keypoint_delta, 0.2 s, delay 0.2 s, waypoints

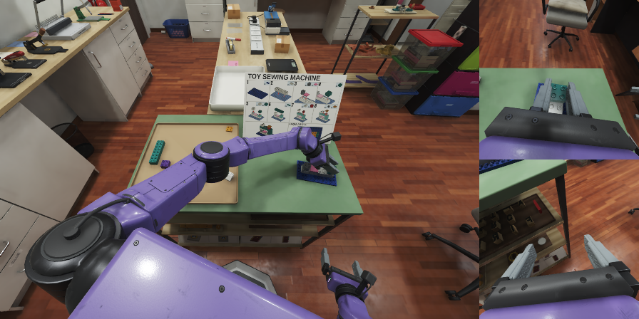R 351 713 88, 32 57 75, 92 0 -39, 94. L 374 591 396, 77 61 -17, -22 0 -98, 30. Base. Head 23 54. Camera 1432, 0 81 59, 100 0 0

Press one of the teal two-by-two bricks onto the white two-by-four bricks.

R500500500499499500499500500 L501509499505502531492502473 B500500500 E498499
